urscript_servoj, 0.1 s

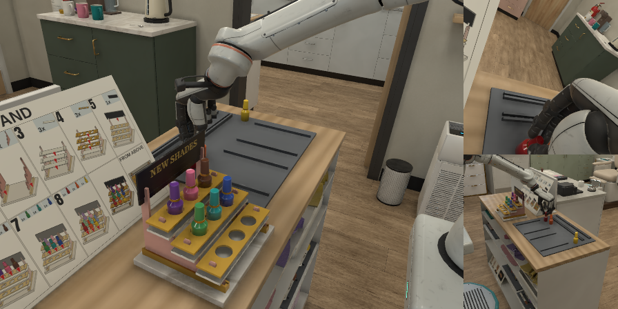R joints -2 22 98 -46 38 49, 732 -34 80, 0 0 -100, 86 -51 0, 6, tips 21 52 176, 34 78 178, 8 80 178, -14 57 87, -30 57 78. Torso joints 450. Base. Camera 299 673 509, 36 -79 -49, -90 -44 4
servoj([-0.0287, 0.3893, 1.7035, -0.8082, 0.6671, 0.8490])
rq_move(244)
set_thumb([0.021, 0.052, 0.176])
set_index([0.034, 0.078, 0.178])
set_middle([0.008, 0.080, 0.178])
set_ring([-0.014, 0.057, 0.087])
set_little([-0.030, 0.057, 0.078])
set_torso([0.450])
set_base([0.000, 0.000, 0.0000])

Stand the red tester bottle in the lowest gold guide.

servoj([-0.0292, 0.3877, 1.7034, -0.8072, 0.6692, 0.8468])
rq_move(255)
set_thumb([0.022, 0.062, 0.173])
set_index([0.033, 0.074, 0.176])
set_middle([0.008, 0.076, 0.176])
set_ring([-0.014, 0.058, 0.083])
set_little([-0.030, 0.058, 0.075])
